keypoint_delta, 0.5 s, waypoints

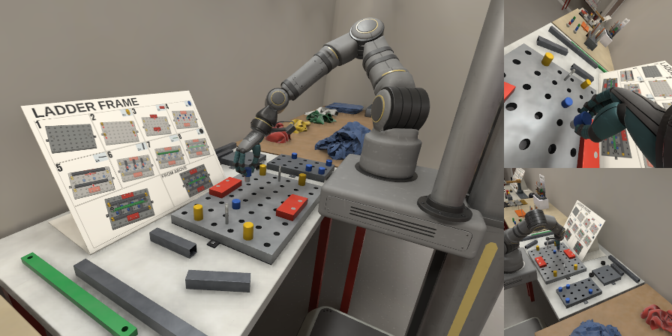R -4 296 723, 0 100 1, -80 0 -59, 17, tips 12 25 104, 21 54 105, 5 54 105. Base. Camera 388, 1 37 93, 100 -3 0

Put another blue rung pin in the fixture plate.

R488524381484500497519500504t503514496i499492498m500494498 B500500500
